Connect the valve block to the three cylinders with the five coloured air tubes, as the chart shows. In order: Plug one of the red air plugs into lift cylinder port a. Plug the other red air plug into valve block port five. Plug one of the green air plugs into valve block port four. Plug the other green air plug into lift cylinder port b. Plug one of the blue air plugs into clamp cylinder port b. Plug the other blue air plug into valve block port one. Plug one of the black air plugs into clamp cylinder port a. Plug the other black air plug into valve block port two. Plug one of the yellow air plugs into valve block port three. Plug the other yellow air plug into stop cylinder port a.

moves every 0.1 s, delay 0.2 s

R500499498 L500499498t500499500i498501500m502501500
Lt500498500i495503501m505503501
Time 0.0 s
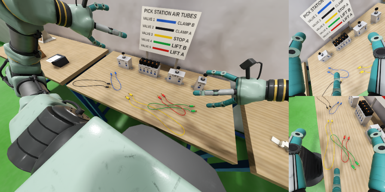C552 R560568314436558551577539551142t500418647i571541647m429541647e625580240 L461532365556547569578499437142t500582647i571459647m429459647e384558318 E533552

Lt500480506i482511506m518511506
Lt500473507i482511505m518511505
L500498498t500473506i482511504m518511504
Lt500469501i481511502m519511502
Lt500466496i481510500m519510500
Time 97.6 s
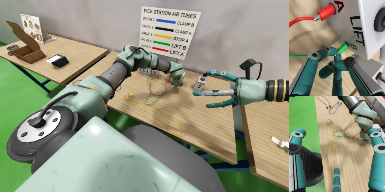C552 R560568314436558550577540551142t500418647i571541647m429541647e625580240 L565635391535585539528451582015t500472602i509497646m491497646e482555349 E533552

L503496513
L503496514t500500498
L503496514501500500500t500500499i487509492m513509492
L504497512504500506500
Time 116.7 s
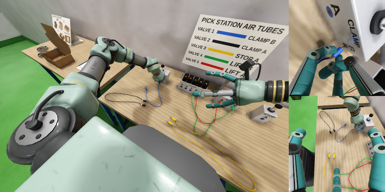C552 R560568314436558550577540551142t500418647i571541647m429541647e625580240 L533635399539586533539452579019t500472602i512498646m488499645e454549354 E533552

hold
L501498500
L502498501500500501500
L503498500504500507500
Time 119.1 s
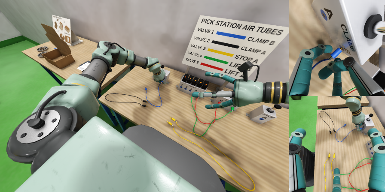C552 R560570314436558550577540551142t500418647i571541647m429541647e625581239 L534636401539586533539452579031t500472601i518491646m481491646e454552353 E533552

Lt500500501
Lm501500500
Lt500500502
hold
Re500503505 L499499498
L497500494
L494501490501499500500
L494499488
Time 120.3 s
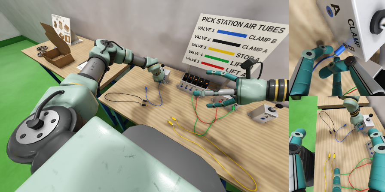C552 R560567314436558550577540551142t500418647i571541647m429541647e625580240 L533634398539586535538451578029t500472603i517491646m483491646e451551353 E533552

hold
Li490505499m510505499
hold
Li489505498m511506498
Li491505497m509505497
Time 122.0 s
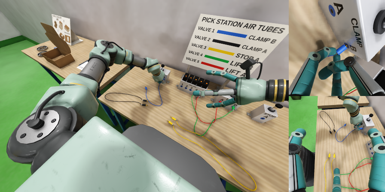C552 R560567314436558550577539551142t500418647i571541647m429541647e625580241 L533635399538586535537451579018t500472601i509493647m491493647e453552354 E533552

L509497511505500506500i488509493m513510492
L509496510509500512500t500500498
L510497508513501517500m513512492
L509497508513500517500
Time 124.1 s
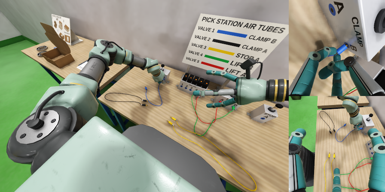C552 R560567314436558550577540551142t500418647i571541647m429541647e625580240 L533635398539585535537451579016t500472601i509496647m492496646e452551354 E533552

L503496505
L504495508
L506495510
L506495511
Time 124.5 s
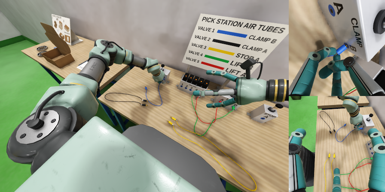C552 R560567314436558550577540551142t500418647i571541647m429541647e625580240 L533634399539585535537451579017t500472602i509494647m491494647e453551354 E533552

L507496511501500501500t500500498
L507496510505500506500t500500499i488510493m513511492
L509496508509501512500i487510493m513511492
L510496507513501517500t500500501
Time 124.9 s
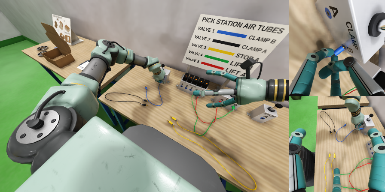C552 R560567315436558551577539551142t500418647i571541647m429541647e625580241 L534634401538586534538452579024t500472601i509487648m491487647e456551355 E533552

L509496506513500517500
L506497507507500507500t500500501
L503497508499500494500
L500498510493500484500
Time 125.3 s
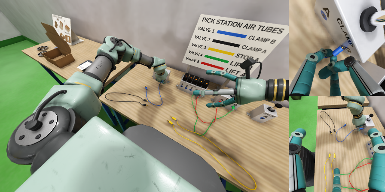C552 R560567315436558550577539551142t500418647i571541647m429541647e625580242 L535633401522588543547452574027t500472602i510484649m492485647e466547354 E533552

L499498510491500480500
L498499506494500484500
L498500500e484507500
L498501496e492501500
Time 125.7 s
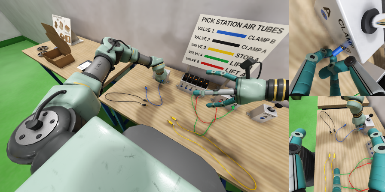C552 R560567315436558550577539551142t500418647i571541647m429541647e625580241 L535634402532587537541452577027t500471602i510484649m492485647e459550355 E533552

L498501493
L497501493
L497500494
L498500496m513505493
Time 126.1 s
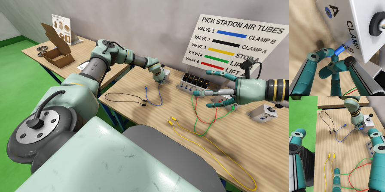C552 R560568314436558550577540551142t500418647i571541647m429541647e625580240 L533635399539585535537451579019t500471602i509492648m491492647e453551354 E533552

Lt500500499i487503494
Li487501494m514502493
hold
hold
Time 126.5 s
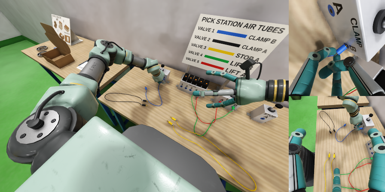C552 R560568314436558550577540551142t500418647i571541647m429541647e625580240 L533635398539585535537450578017t500472601i509495647m491495646e452551353 E533552

Lt500500501i505497500m496497499
Li508496499m492496499
Li507495499
Li508495500m491495500
Lt500500498i503498500m496497501
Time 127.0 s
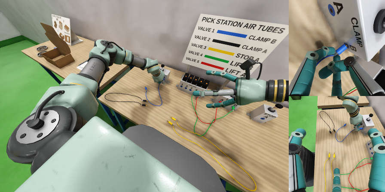C552 R560568314436558550577540551142t500418647i571541647m429541647e625580240 L533635398539585535537450578025t500472602i514492646m486492645e452551353 E533552

Lm499499501
Lt500501498i499501500
hold
hold
Lt500500501
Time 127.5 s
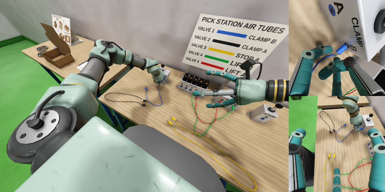C552 R560568314436558550577540551142t500418647i571541647m429541647e625580240 L533635398539585535537450578029t500472600i517490646m483490646e452551353 E533552

L499497498
Lt500499502
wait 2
Li492505500m508504500
Li490506498m510506499
Li489506497m510506498
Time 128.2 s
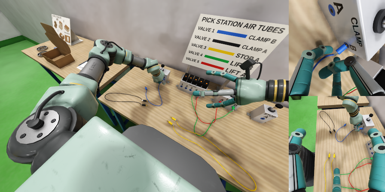C552 R560568314436558550577540551142t500418647i571541647m429541647e625580240 L533635398539585535537450578029t500471602i517491646m483490646e451551353 E533552

Li490505496m510506496
Li489506495m512507494
Li487507493m513507494
Li486506492
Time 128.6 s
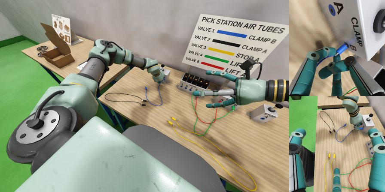C552 R560568314436558550577540551142t500418647i571541647m429541647e625580240 L532635398539585535537450578018t500471602i509495646m490495646e451551353 E533552

L500498500500500500500i484505491
Lt500501498i482504489
Li481503489
hold
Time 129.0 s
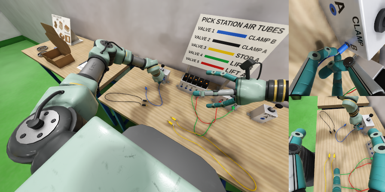C552 R560568314436558550577540551142t500418647i571541647m429541647e625580240 L532635398539585535537451579015t500471602i508498645m491497646e451551354 E533552

hold
hold
L503496503500500500500
L504494506
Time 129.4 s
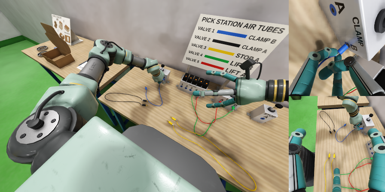C552 R560568314436558550577540551142t500418647i571541647m429541647e625580240 L532635398539585535537451579014t500472600i507497645m490497647e451551354 E533552

L506493509
L507493511
L508493512
L508494512502500501500i495510496
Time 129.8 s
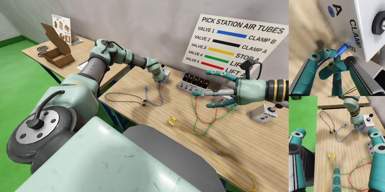C552 R560568314436558550577539551142t500418647i571541647m429541647e625580240 L533634399538586534538452579017t500472600i505494645m489494648e453551354 E533552

L509494510505500506500t500500499i493518493
L510495509509500512500
L511495506513500517500i492520491
L510493505514500517500t500500501i491520489
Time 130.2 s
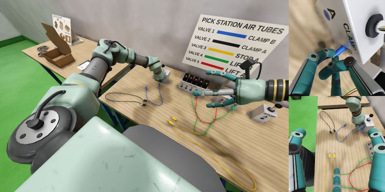C552 R560568315436558550577539551142t500418647i571541647m429541647e626580241 L534634401533587536541453578019t500472599i507492646m490490648e459550354 E533552

L508493507507500506500
L505493509499500493500
L502494510492500483500
L500494510491501480500e472512502
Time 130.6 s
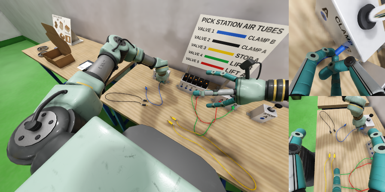C552 R560568315436558550577540551142t500418647i571541647m429541647e625580241 L535634401522588542546452575020t500472600i509491646m492490647e464547354 E533552

L499495506494501485500e479508501
L499496501e485504500
L499497496501500496500e491502500
L498498494
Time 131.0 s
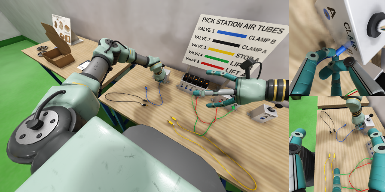C552 R560567315436558550577539551142t500418647i571541647m429541647e626580241 L534634401537587533539453579017t500472600i508494645m491492648e456550354 E533552

L498497494
L498497495
Li489512491m512503494
Lt500499501i489512490m512501494
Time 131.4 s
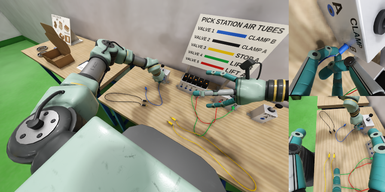C552 R560568314436558550577540551142t500418647i571541647m429541647e625580240 L533635398538586534538452579014t500472600i509502644m492499646e453551353 E533552

L500495498t500499502
Li489512490
hold
Lt500501498i504499500m493496500
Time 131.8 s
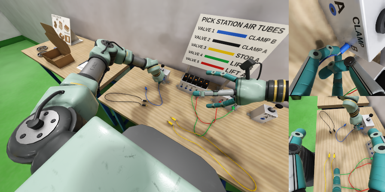C552 R560568314436558550577540551142t500418647i571541647m429541647e625580240 L532635398539586534538451579015t500472602i509506643m493499646e452551353 E533552

Li506494500m492496500
Li506492500m492496500
Li506492499m492497499
Li507490503m495496500
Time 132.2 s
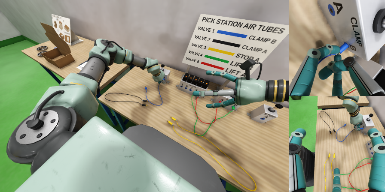C552 R560568314436558550577540551142t500418647i571541647m429541647e625580240 L533635398539585535538451579021t500472600i513503642m487496645e452550354 E533552

Lt500500501i504492504m498496501
Li501494504
Lt500499502i499496503
Li498498501
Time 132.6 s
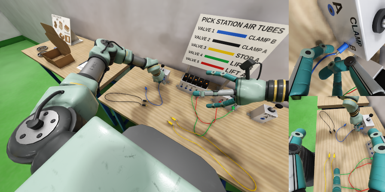C552 R560568314436558550577540551142t500418647i571541647m429541647e625580240 L533635398539585535538451579029t500472601i519494645m483492646e452550353 E533552

hold
hold
L495493494500497501500
L491487488500494502500
L482481480501488503500
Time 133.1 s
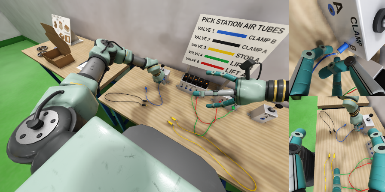C552 R560568314436558550577540551142t500418647i571541647m429541647e625580240 L532635398538585535537451579029t500471602i517491646m483491646e452550353 E533552

L475480475501483504500
L470482475501479505500
L469487477500478505500
L469493481500478505500
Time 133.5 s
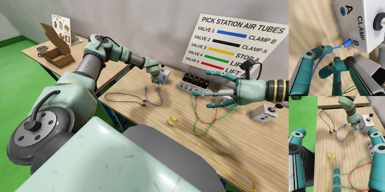C552 R560568314436558550577540551142t500418647i571541647m429541647e625580240 L525629391529587541526452584029t500471602i517491646m483491646e447545353 E533552

L469498482500478504500e501493500
L470502485500478504500
L471505486499478504500
L472509488498478505500
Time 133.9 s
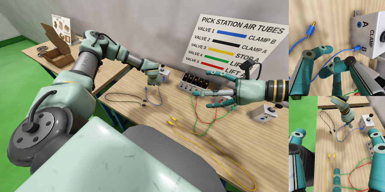C552 R560568314436558550577540551142t500418647i571541647m429541647e625580240 L516628385515588546508453588029t500471602i517491646m483491646e445543353 E533552

L474513489498478505500
L478515493498480505500
L483517496499482504500
L489516499499486503500
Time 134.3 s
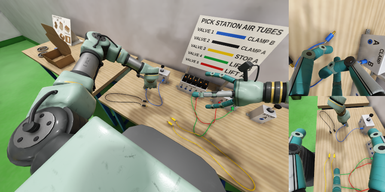C552 R560569314436558550577540551142t500418647i571541647m429541647e625581239 L505633381496589546485454588029t500471602i517491646m483491646e447544353 E533552

L494513500499491502500
L498507500499495501500
hold
L499499499
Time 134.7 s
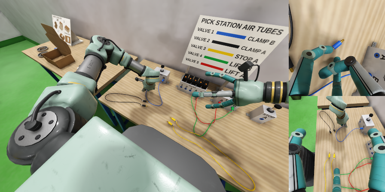C552 R560569314436558550577540551142t500418647i571541647m429541647e625581239 L502638381488589544475455586029t500471602i517491646m483491646e449548353 E533552

hold
hold
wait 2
L500498500
hold
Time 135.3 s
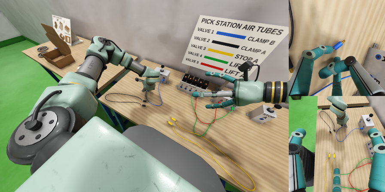C552 R560569314436558550577540551142t500418647i571541647m429541647e625581239 L502639381487589543475455586029t500471602i517491646m483491646e450548354 E533552

hold
hold
L499502502
L497507506
L496511509501500501500
